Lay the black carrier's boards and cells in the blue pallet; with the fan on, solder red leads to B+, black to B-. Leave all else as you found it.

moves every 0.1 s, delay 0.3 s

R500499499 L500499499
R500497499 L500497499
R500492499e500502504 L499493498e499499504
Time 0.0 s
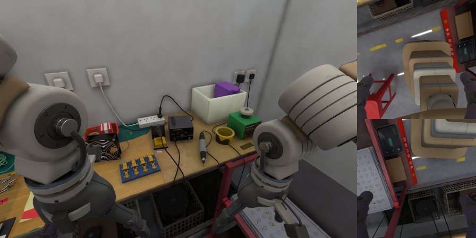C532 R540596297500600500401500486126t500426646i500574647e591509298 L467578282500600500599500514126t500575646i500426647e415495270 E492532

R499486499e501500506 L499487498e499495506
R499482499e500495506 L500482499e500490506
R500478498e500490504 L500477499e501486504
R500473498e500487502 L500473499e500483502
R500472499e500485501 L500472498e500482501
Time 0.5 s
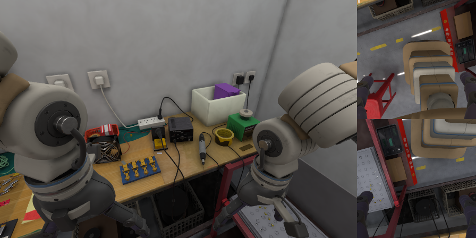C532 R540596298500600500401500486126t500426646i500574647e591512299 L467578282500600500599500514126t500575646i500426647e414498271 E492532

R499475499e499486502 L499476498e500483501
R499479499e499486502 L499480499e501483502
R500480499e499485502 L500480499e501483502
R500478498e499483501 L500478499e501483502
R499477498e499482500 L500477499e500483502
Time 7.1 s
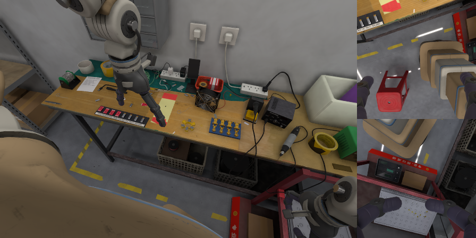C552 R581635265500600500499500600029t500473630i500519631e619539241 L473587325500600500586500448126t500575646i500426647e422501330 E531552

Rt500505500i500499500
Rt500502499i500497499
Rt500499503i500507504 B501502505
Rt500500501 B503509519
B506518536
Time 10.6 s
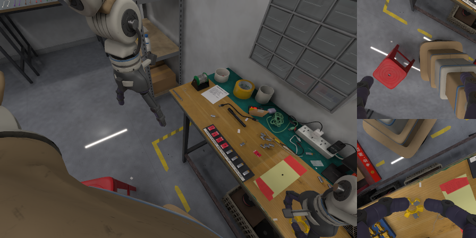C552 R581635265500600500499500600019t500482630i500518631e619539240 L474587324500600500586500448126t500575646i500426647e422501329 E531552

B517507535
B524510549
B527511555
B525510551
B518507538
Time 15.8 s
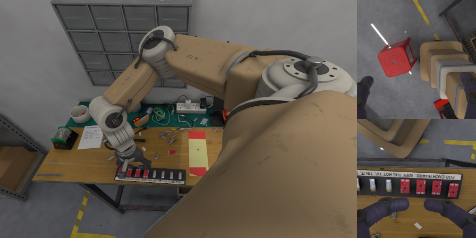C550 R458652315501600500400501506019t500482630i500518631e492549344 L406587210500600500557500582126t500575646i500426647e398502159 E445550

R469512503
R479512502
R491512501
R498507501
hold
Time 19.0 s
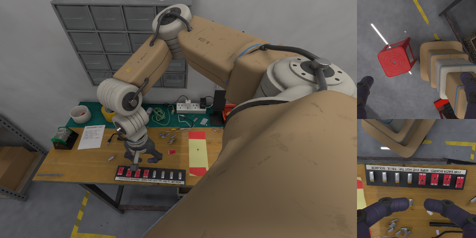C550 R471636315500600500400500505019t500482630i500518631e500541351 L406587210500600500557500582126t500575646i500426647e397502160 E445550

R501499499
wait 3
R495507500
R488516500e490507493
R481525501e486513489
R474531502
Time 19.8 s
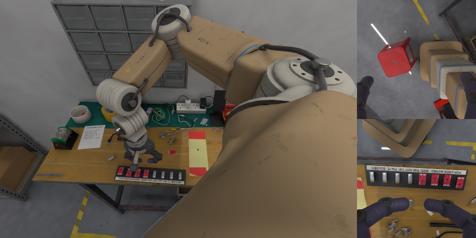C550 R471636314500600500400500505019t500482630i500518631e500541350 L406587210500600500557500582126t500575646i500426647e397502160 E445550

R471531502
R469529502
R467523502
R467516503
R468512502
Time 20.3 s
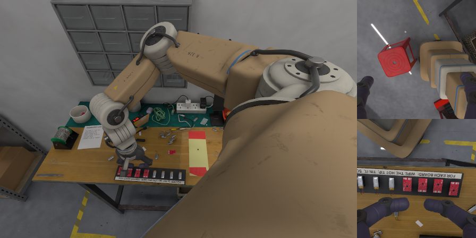C550 R459650315501600500400501505019t500482630i500518631e492549344 L406587210500600500557500582126t500575646i500426647e398502159 E445550

R471511502
R481512502
R491512501
R498507500
hold
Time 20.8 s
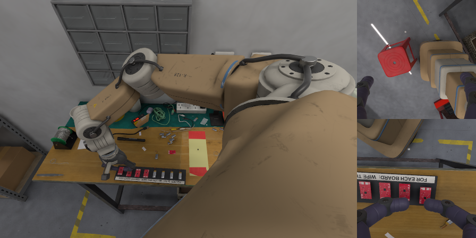C550 R442660317501600499400501505019t500482630i500518631e482557330 L406587210500600500557500582126t500575646i500426647e398502160 E445550

hold
hold
hold
hold
R502498501
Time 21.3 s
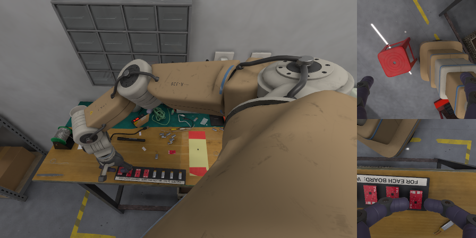C550 R439664317500600500400500505019t500482630i500518631e481560326 L406587210500600500557500582126t500575646i500426647e398502160 E445550

hold
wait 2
R510492500
R519484499
R528475498e515480528
R534470497e519477530
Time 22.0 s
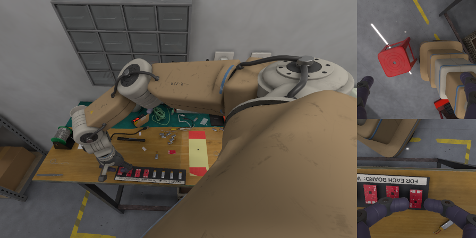C550 R439663317500600500400500505019t500482630i500518631e481560326 L406587210500600500557500582126t500575646i500426647e398502160 E445550

R539468498e520478528
R540466497
R539467497
R537468497
R530474498
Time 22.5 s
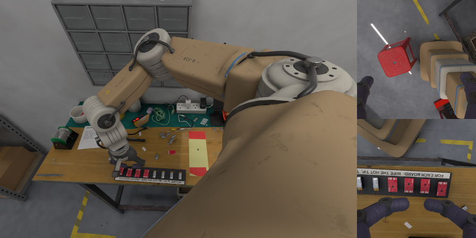C550 R456649316499600500400499505019t500482630i500518631e490550341 L406587210500600500557500582126t500575646i500426647e398502159 E445550

R521483499
R511491499
R504496499
hold
hold
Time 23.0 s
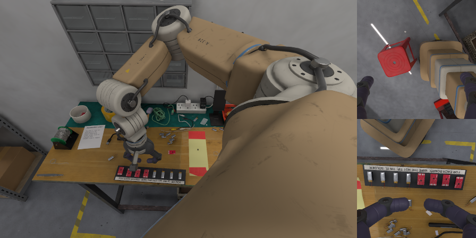C550 R471636315499600500400499505019t500482630i500518631e500541350 L406587210500600500557500582126t500575646i500426647e397502159 E445550

hold
hold
R495507500
R488516501
R481525501
R475531502e484520485
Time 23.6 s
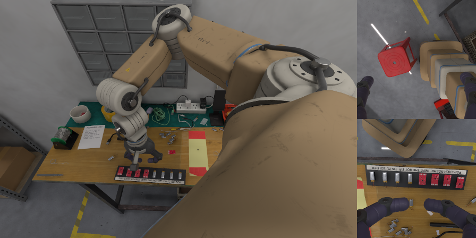C550 R471636315500600500400500505019t500482630i500518631e500541351 L406587210500600500557500582126t500575646i500426647e397502159 E445550

R471532502e481519481
R469527502e481517479
R468521502e480515477
R467516503
R467513503
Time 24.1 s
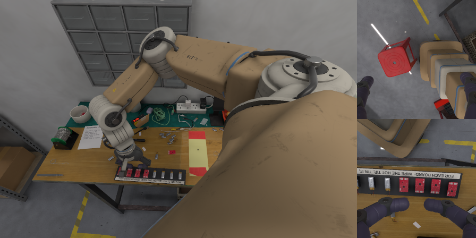C550 R458652316501600500400501505019t500482630i500518631e493550344 L406587210500600500557500582126t500575646i500426647e397502160 E445550

R470511502
R481512501
R492512501
R498506501
R501501501
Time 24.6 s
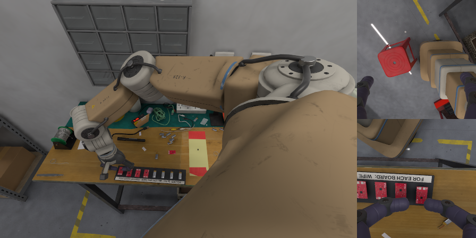C550 R440661317501600499400501505019t500482630i500518631e482557330 L406587210500600500557500582126t500575646i500426647e398502160 E445550

hold
hold
R509492499
R519484498
R529476498
R535470498e519478531
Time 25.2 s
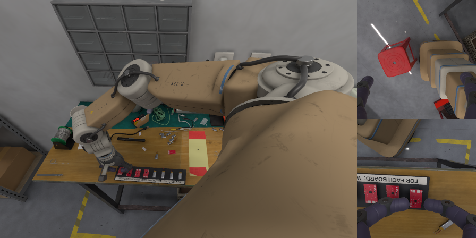C550 R439664317500600500400500505019t500482630i500518631e481560326 L406587210500600500557500582126t500575646i500426647e398502160 E445550

R539466497e520476529
R539467497e521478525
R538467497
R537469497
R530475498
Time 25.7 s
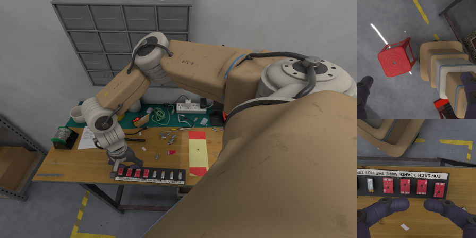C550 R454651316499600500400499505019t500482630i500518631e490550341 L406587210500600500557500582126t500575646i500426647e398502159 E445550

R521483499
R511491499
R504496499
hold
hold
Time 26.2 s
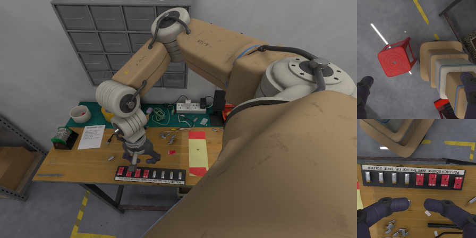C550 R470637315499600500400499505019t500482630i500518631e500542351 L406587210500600500557500582126t500575646i500426647e397502159 E445550

R495507500
R488516501
R481525501
R475531502
R472531502
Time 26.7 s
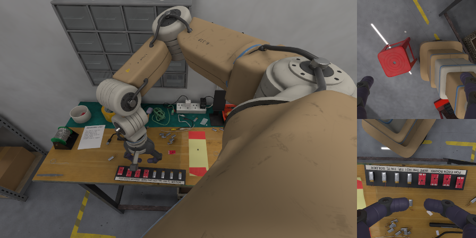C550 R470638315500600500400500505019t500482630i500518631e500542350 L406587210500600500557500582126t500575646i500426647e397502160 E445550

R469529502e479516478
R468522502
R467516503
R467513503
R470512502
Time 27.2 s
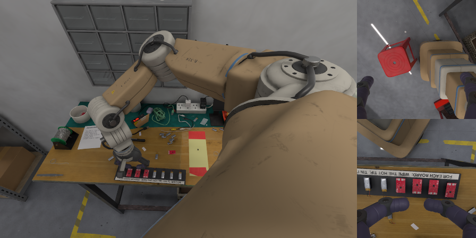C550 R456653316501600499400501505019t500482630i500518631e491552341 L406587210500600500557500582126t500575646i500426647e398502159 E445550

R481512501
R492511501
R498506501
hold
hold
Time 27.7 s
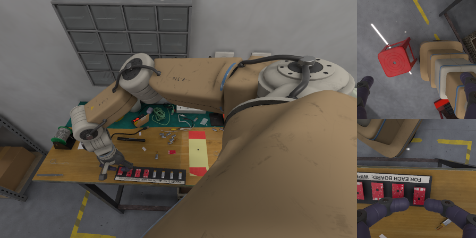C550 R440662317501600500400501505019t500482630i500518631e481559327 L406587210500600500557500582126t500575646i500426647e398502160 E445550

hold
R509492499
R519484499
R529476498
R535470498
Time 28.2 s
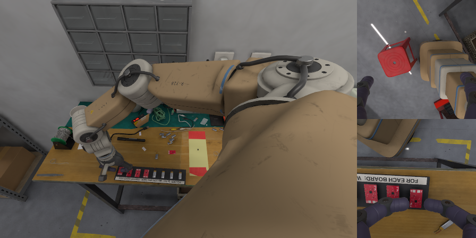C550 R439664317500600500400500505019t500482630i500518631e481560326 L406587210500600500557500582126t500575646i500426647e398502159 E445550

R539467497e521477529
R540466497
R539466497
R536469497
R530475497
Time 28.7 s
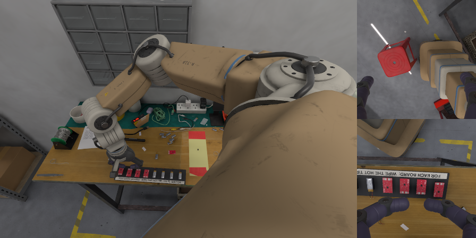C550 R454651316499600500400499505019t500482630i500518631e491551341 L406587210500600500557500582126t500575646i500426647e398502159 E445550

R521482498
R511491499
hold
R502499500
hold
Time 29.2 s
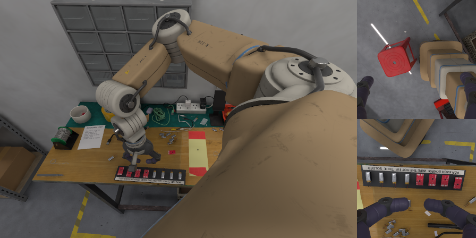C550 R470637315499600500400499505019t500482630i500518631e500543351 L406587210500600500557500582126t500575646i500426647e397502160 E445550

R500500500
R495506500
R489515500
R481525501
R475532502e482518484
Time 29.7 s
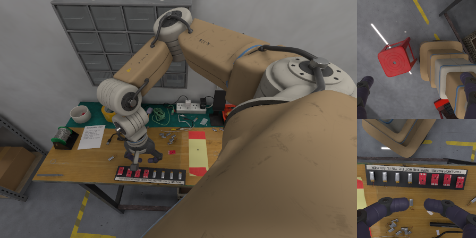C550 R471637315500600500400500505019t500482630i500518631e501542351 L406587210500600500557500582126t500575646i500426647e397502160 E445550

R471532502
R468528502
R467522502
R467516502
R467513502
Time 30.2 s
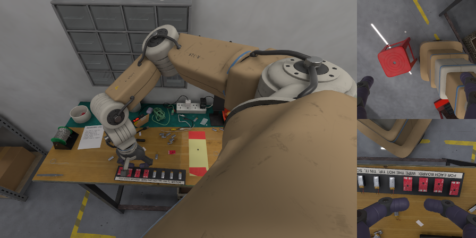C550 R460650316501600500400501505019t500482630i500518631e493550344 L406587210500600500557500582126t500575646i500426647e397502159 E445550

R471511503
R480512502
R491512501
R498507500
R501501500
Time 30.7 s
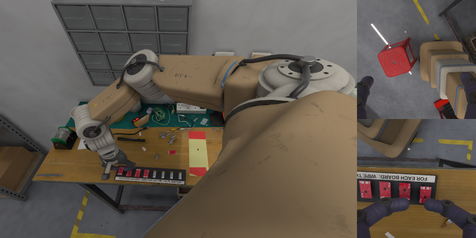C550 R442660317501600499400501505019t500482630i500518631e483558330 L406587210500600500557500582126t500575646i500426647e398502160 E445550

hold
hold
R509492500
R519484499
R529475498e516481530
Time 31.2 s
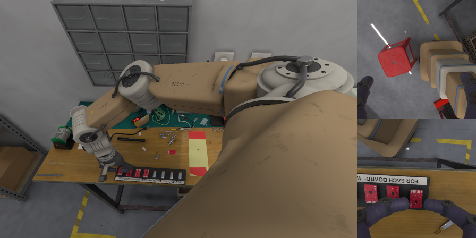C550 R439664317500600500400500505019t500482630i500518631e481561326 L406587210500600500557500582126t500575646i500426647e398502160 E445550

R535470497e518478530
R539467497
R540466497
R539468497
R538468498
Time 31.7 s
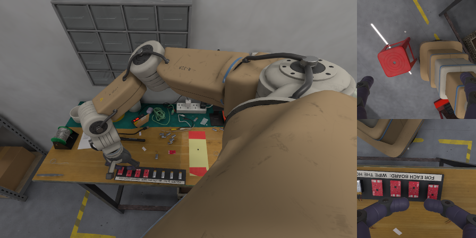C550 R449655316499600500400499505019t500482630i500518631e488553338 L406587210500600500557500582126t500575646i500426647e398502159 E445550

R530474498
R521482499
R512491499
hold
hold
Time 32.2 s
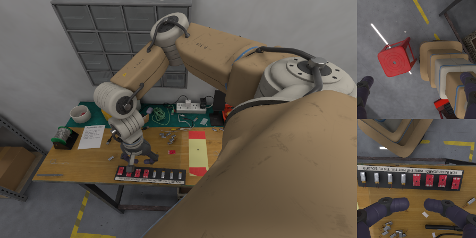C550 R468638315499600500400499505019t500482630i500518631e500544350 L406587210500600500557500582126t500575646i500426647e397502159 E445550

hold
hold
R495506500
R488515501
R481525501e487515489
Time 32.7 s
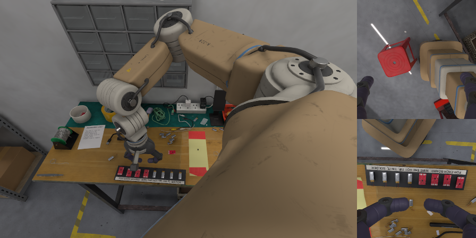C550 R471636315500600500400500505019t500482630i500518631e501543351 L406587210500600500557500582126t500575646i500426647e397502160 E445550

R475532502e482517484
R471532502e481519481
R469527502
R468521502
R467517502
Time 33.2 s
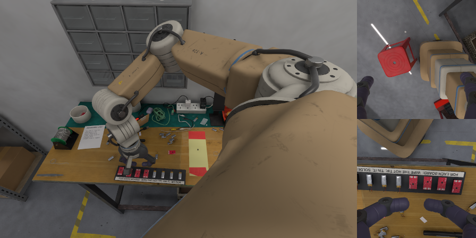C550 R463647315501600500400501505019t500482630i500518631e495549346 L406587210500600500557500582126t500575646i500426647e397502159 E445550

R468513502
R470511502
R480512502
R491511501
R498507501
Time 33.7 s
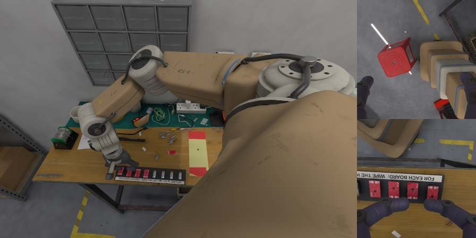C550 R445659317501600499400501505019t500482630i500518631e485557333 L406587210500600500557500582126t500575646i500426647e398502160 E445550

hold
R502499500
hold
R503498500
R510492499
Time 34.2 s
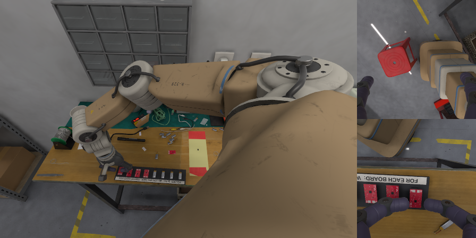C550 R439664317500600500400500505019t500482630i500518631e481561326 L406587210500600500557500582126t500575646i500426647e398502160 E445550

R518484499
R528476498
R535470498e519479531
R538467497e519477528
R540466497
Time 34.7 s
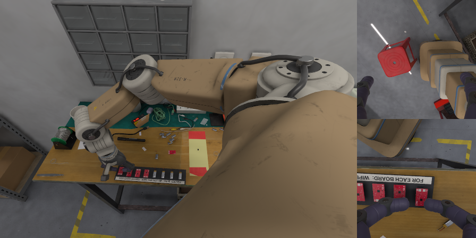C550 R443661317500600500400500505019t500482630i500518631e484559331 L406587210500600500557500582126t500575646i500426647e398502160 E445550

R539466497
R537468497
R530475498
R521483499
R511491499
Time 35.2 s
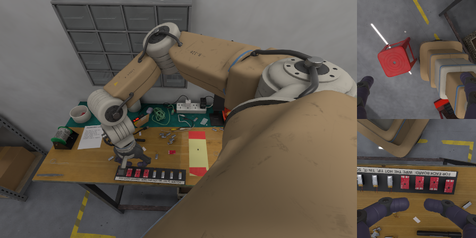C550 R462644315499600500400499505019t500482630i500518631e496547347 L406587210500600500557500582126t500575646i500426647e398502159 E445550

hold
R501498500
hold
R501500500
R496507500
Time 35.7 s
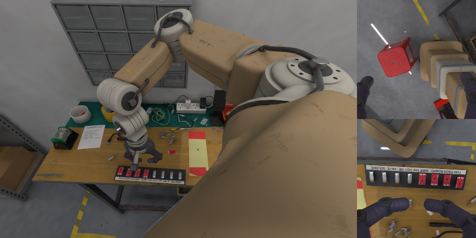C550 R471636315500600500400500505019t500482630i500518631e501543351 L406587210500600500557500582126t500575646i500426647e397502159 E445550

R490516501
R482526502
R476533502500501501500
R473533503e482519482
R471530504
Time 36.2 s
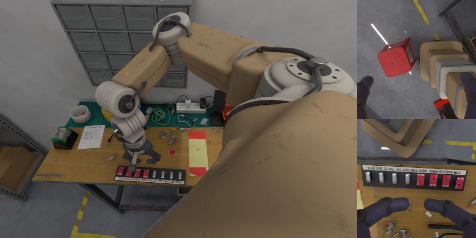C550 R469640315500600500400500505019t500482630i500518631e500545350 L406587210500600500557500582126t500575646i500426647e397502159 E445550

R468524504500501501500
R467517504
R467513504
R471511503
R480512502
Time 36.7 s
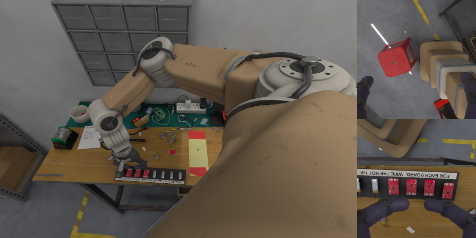C550 R453657317501600499400501507019t500482630i500518631e491555340 L406587210500600500557500582126t500575646i500426647e398502159 E445550

R491512501
R498506501
hold
R502499500
hold
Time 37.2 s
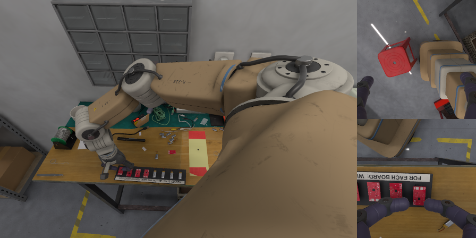C550 R440664319500600499400501507019t500482630i500518631e483561328 L406587210500600500557500582126t500575646i500426647e398502160 E445550

R501500500
R501503500
R501506501501500500500
R500508501
R501508501
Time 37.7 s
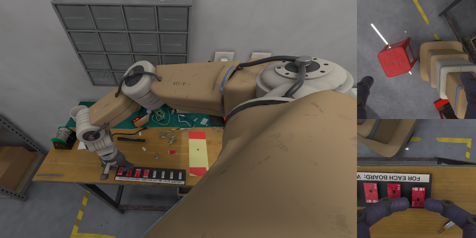C550 R440665319500600500400500507019t500482630i500518631e483562327 L406587210500600500557500582126t500575646i500426647e398502160 E445550

hold
R501500500
hold
hold
Rt500506500i500495500
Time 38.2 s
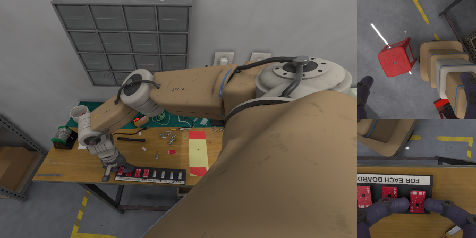C550 R440669319500600501400500507019t500482630i500518631e482565324 L406587210500600500557500582126t500575646i500426647e398502160 E445550

hold
Ri500495499
Rt500500499i500498499
Rt500501498i500496497
hold
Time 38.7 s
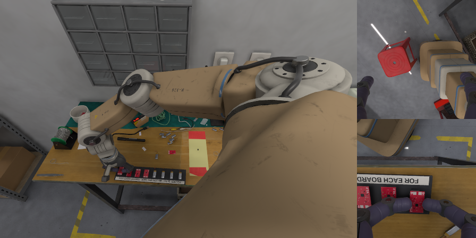C550 R439669319500600501400500507013t500486630i500515631e482565324 L406587210500600500557500582126t500575646i500426647e398502160 E445550

Ri500496498
Ri500497499
hold
hold
R502498500
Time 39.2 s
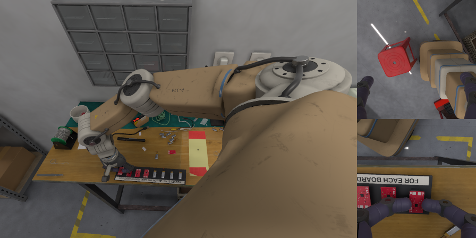C550 R439669319500600501400500507013t500485630i500515630e482565324 L406587210500600500557500582126t500575646i500426647e398502160 E445550

R502496500
R502493500
R502491500
R502490500
R502493501
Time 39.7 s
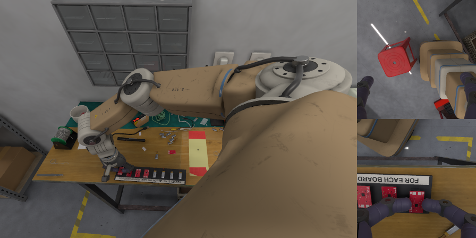C550 R440668319500600500400500507013t500485629i500515630e482564325 L406587210500600500557500582126t500575646i500426647e398502160 E445550

hold
hold
hold
R509491499
R519483499
R529479500e517483530
